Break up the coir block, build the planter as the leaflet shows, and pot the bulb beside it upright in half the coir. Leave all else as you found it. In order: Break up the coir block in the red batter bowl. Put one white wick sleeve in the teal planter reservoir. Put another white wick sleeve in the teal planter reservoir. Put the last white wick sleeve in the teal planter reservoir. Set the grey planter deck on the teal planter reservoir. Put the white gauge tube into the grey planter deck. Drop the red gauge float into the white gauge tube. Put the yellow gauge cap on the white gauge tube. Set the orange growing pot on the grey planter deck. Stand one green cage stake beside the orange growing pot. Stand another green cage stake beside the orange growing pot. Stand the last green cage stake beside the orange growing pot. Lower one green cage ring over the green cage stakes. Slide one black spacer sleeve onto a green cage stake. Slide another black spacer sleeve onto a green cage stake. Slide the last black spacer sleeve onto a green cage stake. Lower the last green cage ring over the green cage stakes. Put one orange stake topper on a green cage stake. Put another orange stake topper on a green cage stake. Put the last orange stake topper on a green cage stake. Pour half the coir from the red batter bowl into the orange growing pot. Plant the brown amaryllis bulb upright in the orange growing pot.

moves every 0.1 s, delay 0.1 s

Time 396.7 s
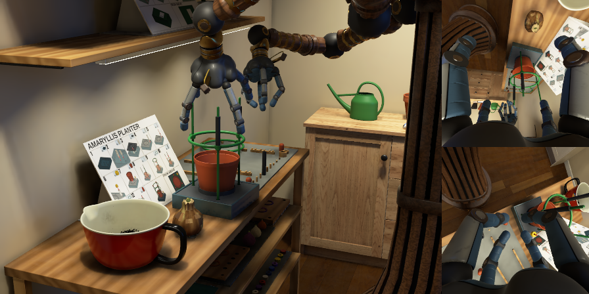C517 R540620772503577436400504500042t500469679i531500679m500531679r469500679e620580874 L498597652508592539418528450195t500610679i610500679m500390679r390500679e576483585

R514529523487518493500e555540498
R514530522487518492500e554538492
R513531521487518492500e551536487
R511532520487518492500e549534483
R510533520487518492500e546532480
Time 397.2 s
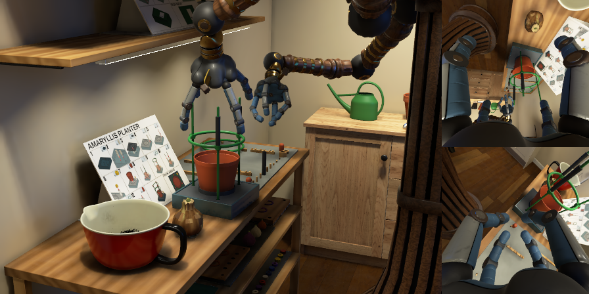C517 R546636783487559420408523531042t500469679i531500679m500531679r469500679e651602872 L498597652508592539418528450195t500610679i610500679m500390679r390500679e576483585

R509534519488518493500e543529477
R508535518488518493500
R507534517487518492500
R507535517487518492500
R506536516488518492500
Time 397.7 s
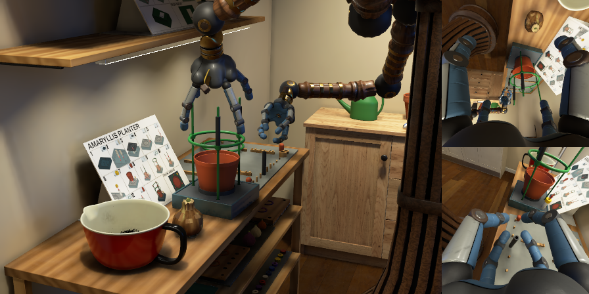C517 R549655793465541415428546552042t500469679i531500679m500531679r469500679e676619857 L498597652508592539418528450195t500610679i610500679m500390679r390500679e576483585

R506536516488518492500
R505535514488517493500e522515473
R502534508491514494500e512512477
R499531502494510496500
R498518499497505498500
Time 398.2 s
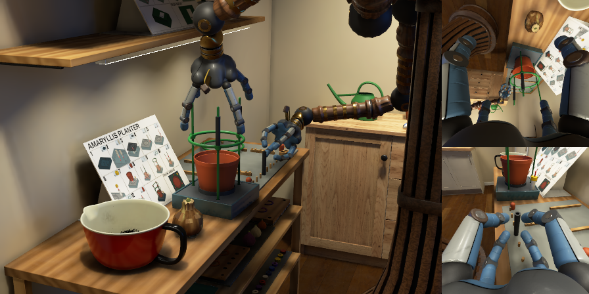C517 R550672800446529421451565558042t500469679i531500679m500531679r469500679e689629841 L498597652508592539418528450195t500610679i610500679m500390679r390500679e576483586

hold
hold
R502499501
hold
hold
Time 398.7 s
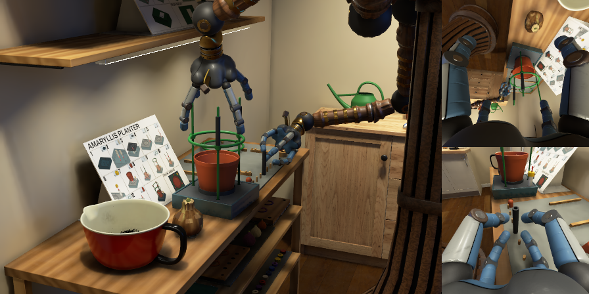C517 R549677800443528423455568558042t500469679i531500679m500531679r469500679e689631837 L498598652508592539418528450195t500610679i610500679m500390679r390500679e576483586

R495504492
R488508484
R488506484
R493502490
R498500495
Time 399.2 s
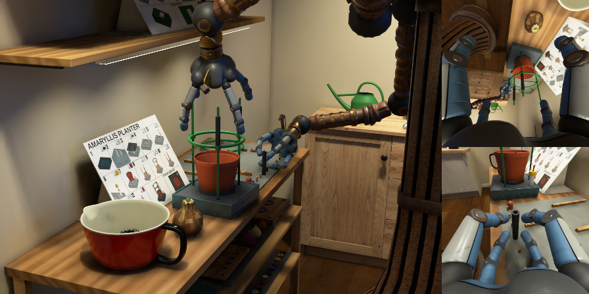C517 R544680794443528423455568558042t500469679i531500679m500531679r469500679e685633835 L498598652508592539418528450195t500610679i610500679m500390679r390500679e576483586

hold
hold
R501499501t500503500i497500500m500497500r504500500
Rt500505500i495500500m500494500r506500500
Ri495500500
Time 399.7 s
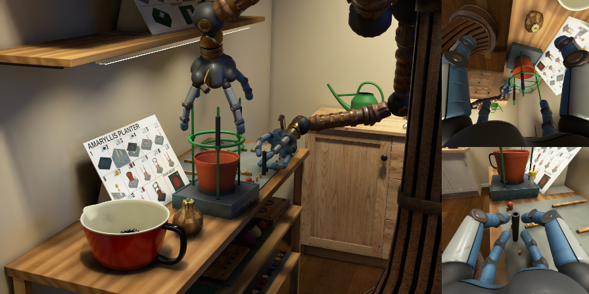C517 R544680793443528423455568558040t500470679i530500679m500530679r470500679e684633835 L498597652508592539418528450195t500610679i610500679m500390679r390500679e576483586

Rt500505500i495500500m500494500r506500500
Rt500505500i495500500m500494500r506500500
Rt500505500i495500500m500494500r506500500
Rt500505500i494500500m500494499r507500499
Rt500499500i499500499m500496499r507500499
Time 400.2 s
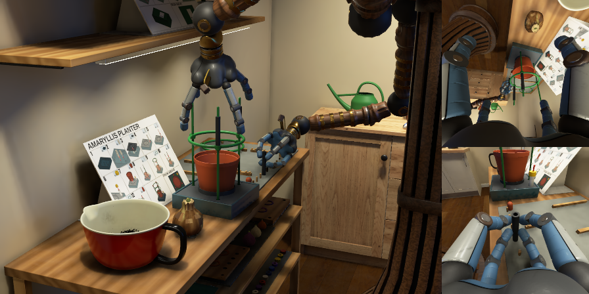C517 R544680793443528423455568558024t500477679i524500680m500522680r478500680e684633835 L498598652508592539418528450195t500610679i610500679m500390679r390500679e576483586

Rt500503498i494500497m500495497r505500497
Rt500506496i490499494m499491495r508500495
Rt500507496r508501495
hold
Ri492498496r506502497
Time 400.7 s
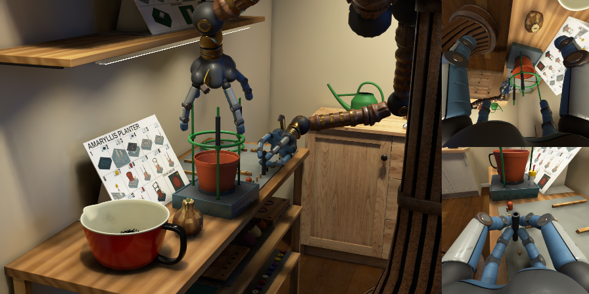C517 R544680793443528423455568558020t500479678i521501678m501518678r482499678e684633835 L498598652508592539418528450195t500610679i610500679m500390679r390500679e576483586

Rt500505498i492497496
R501498500
R501492500
R501485500
R501477500
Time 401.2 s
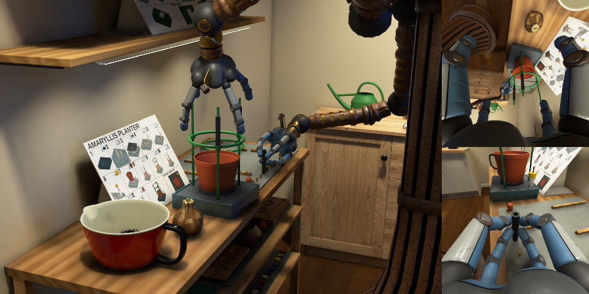C517 R544677793443528423455568558020t500479678i521501678m501518678r482499678e685633835 L498598652508592539418528450195t500610679i610500679m500390679r390500679e576483586

R501473500500500500500i492496496r506503497
R502482501
hold
R501499500i492495496m498494497
hold
